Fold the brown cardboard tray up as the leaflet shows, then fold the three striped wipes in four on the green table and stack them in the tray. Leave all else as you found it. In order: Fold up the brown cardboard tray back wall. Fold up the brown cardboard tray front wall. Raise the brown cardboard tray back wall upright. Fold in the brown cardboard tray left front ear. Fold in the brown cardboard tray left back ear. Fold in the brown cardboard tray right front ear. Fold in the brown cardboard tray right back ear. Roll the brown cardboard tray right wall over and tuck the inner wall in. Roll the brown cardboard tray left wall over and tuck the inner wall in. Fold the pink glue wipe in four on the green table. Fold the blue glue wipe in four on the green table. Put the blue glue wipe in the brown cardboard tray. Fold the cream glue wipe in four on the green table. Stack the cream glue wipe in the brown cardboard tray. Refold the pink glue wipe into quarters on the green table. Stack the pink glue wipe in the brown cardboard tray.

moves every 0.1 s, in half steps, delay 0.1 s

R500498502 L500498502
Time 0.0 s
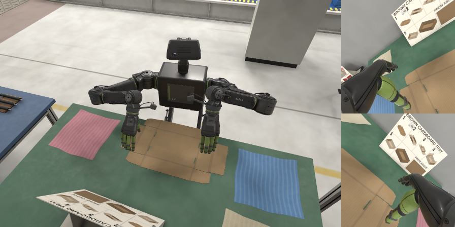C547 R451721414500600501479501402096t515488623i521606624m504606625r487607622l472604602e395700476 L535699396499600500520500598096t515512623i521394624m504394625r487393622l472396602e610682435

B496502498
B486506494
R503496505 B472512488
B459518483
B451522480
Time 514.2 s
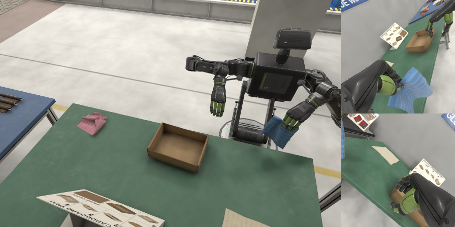C547 R562711451496597474486474404040t515519624i521574626m504574625r488575622l472577609e534699548 L633696415480598497586519548000t514465625i518449626m504451626r487453622l473451610e719707433

L511484496501526494500
L511484496503528495500
L511484496503528495500
L511484496501526494500
L511486498501526494500
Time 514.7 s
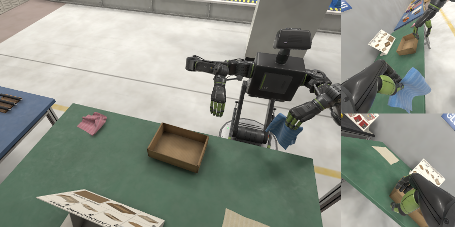C547 R562711451496597474486474404040t515519624i521574626m504574625r488575622l472577609e534699548 L636693414486599503596513524000t514465625i518449626m504451626r487453622l473451610e716703433

L511486498501526494500
L511486498501522496500
L508490500501514496500
L506494499500508498500
hold
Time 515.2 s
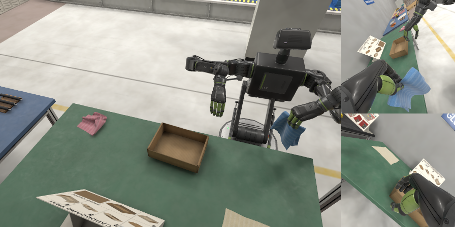C547 R562711451496597474486474404040t515519624i521574626m504574625r488575622l472577609e534699548 L638690414491599506599509506000t514464625i518449626m504451626r487453622l473451610e712698434

hold
L502498502
hold
hold
hold
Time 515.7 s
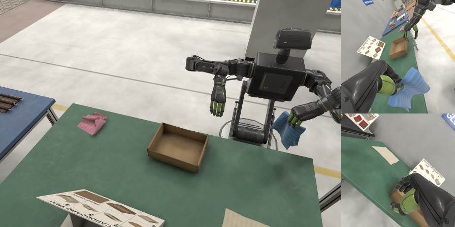C547 R562711451496597474486474404040t515519624i521574626m504574625r488575622l472577609e534699548 L638690413491599507599509505000t515464625i518449626m504451626r487453622l473451610e712698434

hold
B501499499
B507495492
L502498500 B517489481
B527481469
B536475460
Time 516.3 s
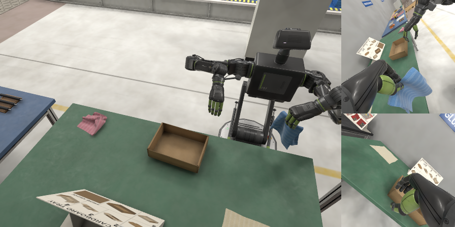C547 R558710452494596474484474405040t515519624i521574626m504574625r488575622l472577609e531699549 L633689413490599506600509502000t515464625i518449626m504451626r487453622l473451610e706698430

B543469451
B548465445
B551463441
B551463441
B549463443
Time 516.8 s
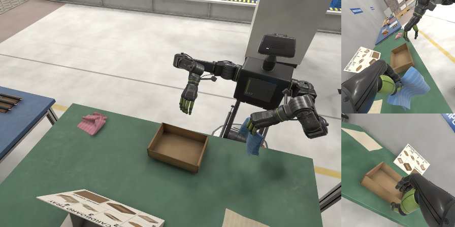C547 R518711457490597476466474410040t515519624i521574626m504574625r488575622l472577609e512699558 L585690404492599508598509484000t515464625i518449626m504451626r487453622l473451610e661698409

B546466447
B541470453
B533476462
B524483472
B514491484
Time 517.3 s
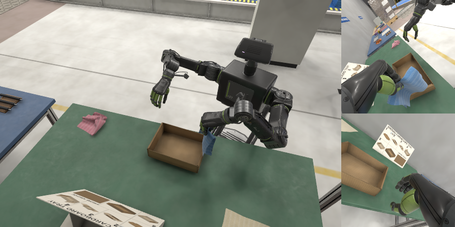C547 R481711470486597478449474418040t515519624i521574626m504574625r488575622l472577609e494699572 L536690406495599510594508466000t515464625i518449626m504451626r487453622l473451610e613698396

hold
hold
hold
hold
hold
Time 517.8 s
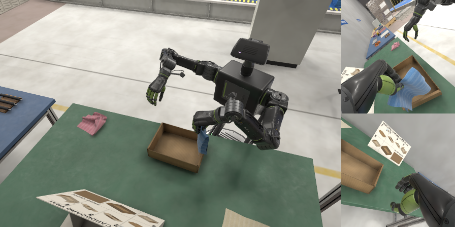C547 R478710473485596478448474419040t515519624i521574626m504574625r488575622l472577609e492699573 L531689407494599510592509463000t515464625i518449626m504451626r487453622l473451610e606698395

hold
hold
hold
L504498501
R502498500
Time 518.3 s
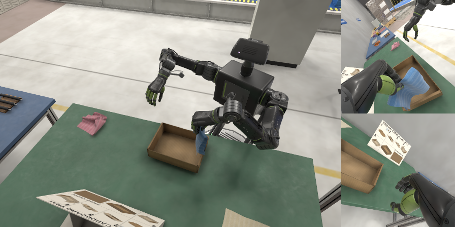C547 R477711473485597479447474419040t515519624i521574626m504574625r488575622l472577609e492699573 L530690407494599510593509463000t515464625i518449626m504451626r487453622l473451610e605698395

hold
hold
hold
hold
hold
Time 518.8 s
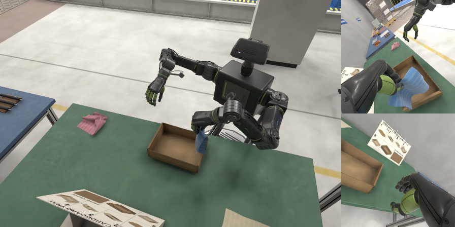C547 R477711473485597479447474419040t515519624i521574626m504574625r488575622l472577609e492699573 L530690407495599510593509463000t515464625i518449626m504451626r487453622l473451610e605698395

hold
hold
hold
hold
hold
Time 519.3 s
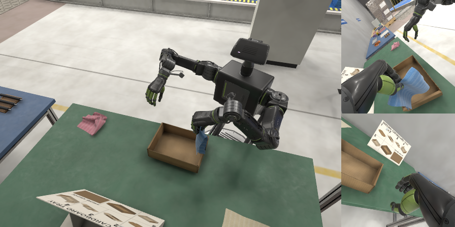C547 R477711473485597479447474419040t515519624i521574626m504574625r488575622l472577609e492699573 L530690407494599510593509463000t515464625i518449626m504451626r487453622l473451610e605698395

hold
hold
hold
hold
hold
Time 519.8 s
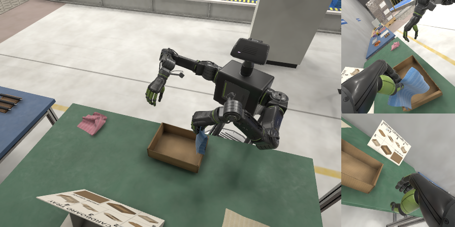C547 R477711473485597479447474419040t515519624i521574626m504574625r488575622l472577609e492699573 L530690407494599510593509463000t515464625i518449626m504451626r487453622l473451610e605698395

hold
hold
hold
hold
hold
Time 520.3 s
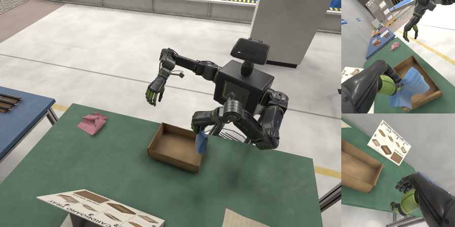C547 R477711473485597479447474419040t515519624i521574626m504574625r488575622l472577609e492699573 L530690407494599510593509463000t515464625i518449626m504451626r487453622l473451610e605698395

hold
hold
hold
hold
L500502502
L493508505
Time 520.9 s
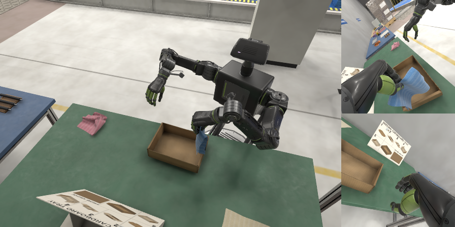C547 R477711473485597479447474419040t515519624i521574626m504574625r488575622l472577609e492699573 L530690407494599510593509463000t515464625i518449626m504451626r487453622l473451610e605698395

L488516508
L486520509
L488524508
L495526505
L500528502
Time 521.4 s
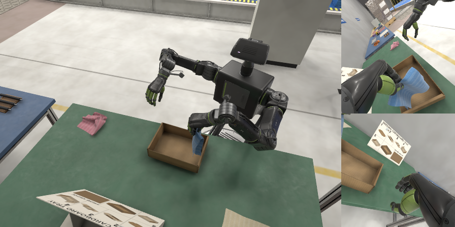C547 R477711473485597479447474419040t515519624i521574626m504574625r488575622l472577609e492699573 L526696409495599510593509463000t515464625i518449626m504451626r487453622l473451610e604701396

L504528499
L506530499
L508530500
L513528497
L515526495
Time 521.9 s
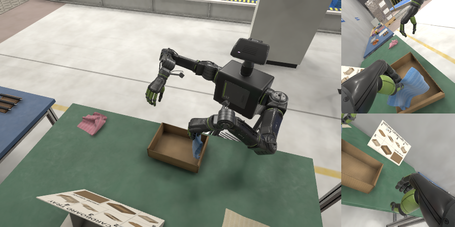C547 R477711473485597479447474419040t515519624i521574626m504574625r488575622l472577609e492699573 L527704409494599510593509463000t515464625i518449626m504451626r487453622l473451610e606708394

L518524494500502500500
L518526494
L513526497
L506528499500500498500
L500526502498500498500
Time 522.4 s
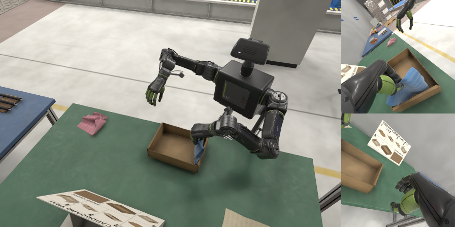C547 R477711473485597479447474419040t515519624i521574626m504574625r488575622l472577609e492699573 L530712408495599510592508462000t515464625i518449626m504451626r487453622l473451610e610714392

L493524505498500498500
L484516509497500495500
L478512509497500493500
L475508513497500493500
L473508513497500493500
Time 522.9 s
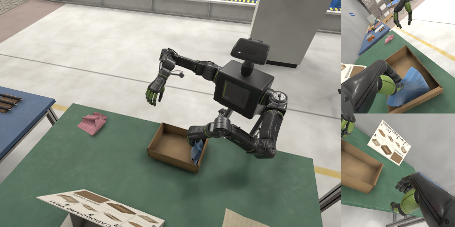C547 R477711473485597479447474419040t515519624i521574626m504574625r488575622l472577609e492699573 L526718409500600508593503462000t515464625i518449626m504451626r487453622l473451610e607716394

L473508511497500495500
L475510511497500495500
L475512511497500495500
L475512511497500495500
L475512511499500496500
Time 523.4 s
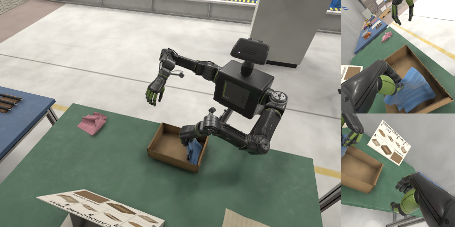C547 R477711473485597479447474419040t515519624i521574626m504574625r488575622l472577609e492699573 L518721412505600505593497462000t515464625i518449626m504451626r487453622l473451610e600713398

L477510511499500496500
L481510510
L486506507498500498500
L495502503498500500500
hold
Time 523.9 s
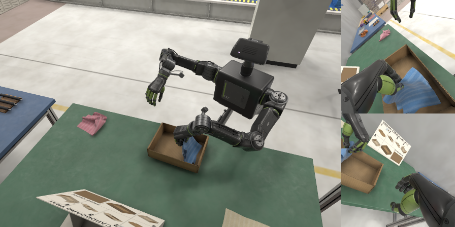C547 R477711473485597479447474419040t515519624i521574626m504574625r488575622l472577609e492699573 L512724415509599504592493462000t515464625i518449626m504451626r487453622l473451610e594712402

hold
hold
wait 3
L497502503500500498500
L491508504
L484514509499500496500
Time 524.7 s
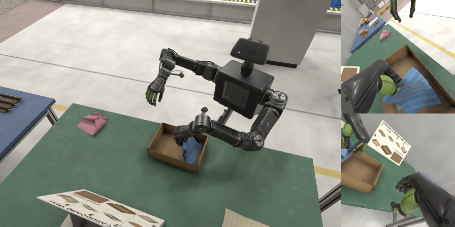C547 R477711473485597479447474419040t515519624i521574626m504574625r488575622l472577609e492699573 L512724415509600504592493462000t515464625i518449626m504451626r487453622l473451610e594712402

L479518510497500495500
L476520509497500495500
L478520509499500496500
L479522512499500496500
L479522512497500495500e482488519
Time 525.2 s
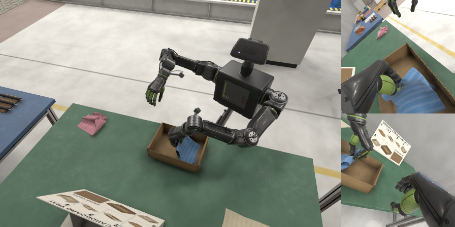C547 R477711473485597479447474419040t515519624i521574626m504574625r488575622l472577609e492699573 L506730417514599503592488462000t515464625i518449626m504451626r487453622l473451610e588711407

L479524510497500495500e486482515
Re500500500 L482524508e487482514
L482526508498500498500e484486515
L484526507497500495500e482488519
Re502500502 L484526509497500495500e481488522
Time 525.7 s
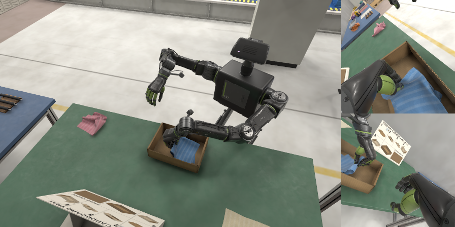C547 R477711473485597479447474419040t515519624i521574626m504574625r488575622l472577609e492699573 L500737420518598501591483463000t515464625i518449626m504451626r487453622l473451610e584707411

Re502498502 L484524509e481488522
L488520508498500498500e483492521
L493512503e486492515
L498508502
hold
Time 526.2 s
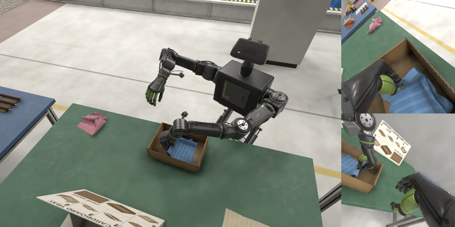C547 R477711473485597479447474419040t515519624i521574626m504574625r488575622l472577609e492699573 L496744421522598499591479463000t515464625i518449626m504451626r487453622l473451610e580705417

hold
hold
hold
L500498502
L495498505501500504500
L490498508503500507500e499500504
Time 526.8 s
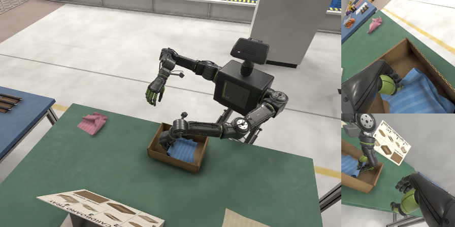C547 R477711473485597479447474419040t515519624i521574626m504574625r488575622l472577609e492699573 L495744421521598499591480463000t515464625i518449626m504451626r487453622l473451610e580705417

L488500508504498509500e498496500
L486498507504498511500e498496498
L487496505504500511500e498498500
L491498504504500509500e497500503
Re500506500 L493500505e497500503
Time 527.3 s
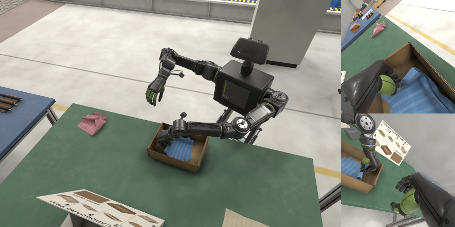C547 R477711473485597479447474419040t515519624i521574626m504574625r488575622l472577609e492699573 L491744423514599502592488463000t515464625i518449626m504451626r487453622l473451610e580704417

L498498502502500502500
hold
hold
hold
hold
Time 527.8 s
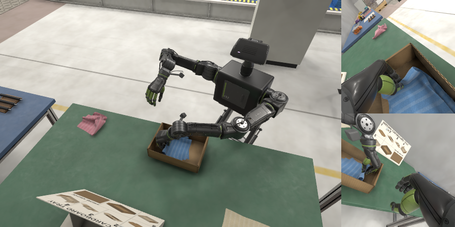C547 R477711473485597479447474419040t515519624i521574626m504574625r488575622l472577609e492699573 L490744424511599504592491463000t515464625i518449626m504451626r487453622l473451610e580704417

hold
Lt502478492i502512495m500504497r500498500l499498500
Lt501492496i503499499m500493499r499489501l497489501
Lt500509499i502484501m500485500r500479500l499480501
Lt500515500i500480501m501483500r499476501l500477500
Lt500518500i499480499m500485499r501485499l501486499
Lt500510500i500490499m500490500r501493499l502493499
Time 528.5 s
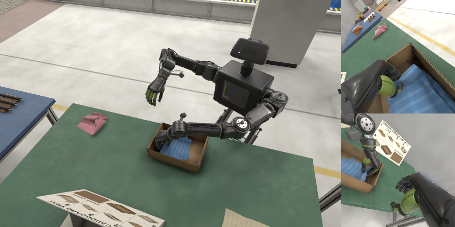C547 R477711473485597479447474419040t515519624i521574626m504574625r488575622l472577609e492699573 L490744424511599503592491463017t515469624i521437626m504438626r487434623l471433611e580704417

Lt500503500i500497499m500494500l501497499
hold
hold
hold
hold
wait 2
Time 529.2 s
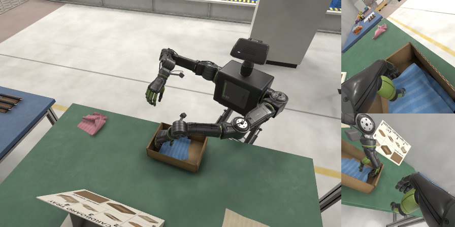C547 R477711473485597479447474419040t515519624i521574626m504574625r488575622l472577609e492699573 L490744424511599504592491463036t515479625i521428625m504427625r488427622l472425609e580704417

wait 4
L502490502501500504500
L502480502502500509500e513494486
L502472500503500513500e515482479
L502466502505500513500e521480480
L500464502504500511500e510478490
L500464502503500507500e504480499
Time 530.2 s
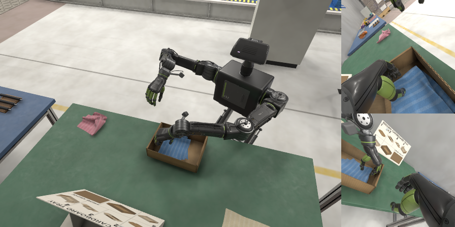C547 R477711473485597479447474419040t515519624i521574626m504574625r488575622l472577609e492699573 L489739424503600506593499463036t515479625i521428625m504427625r488427622l472425609e583701413

L500460502
L502462500502500502500
L502462500501498504500
L507462497501496504500
L509462498502494502500
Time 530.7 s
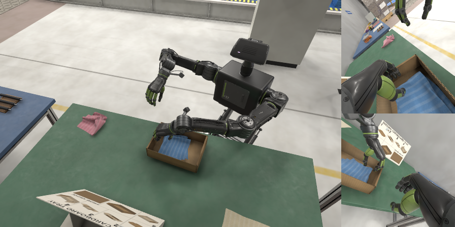C547 R477711473485597479447474419040t515519624i521574626m504574625r488575622l472577609e492699573 L488729425499600508593504463036t515479625i521428625m504427625r488427622l472425609e584696412

L509464498502494502500e507476497
L509464498502496502500e509476498
L509464498502496502500e506478499
L506468499502496502500
L506478501500496502500
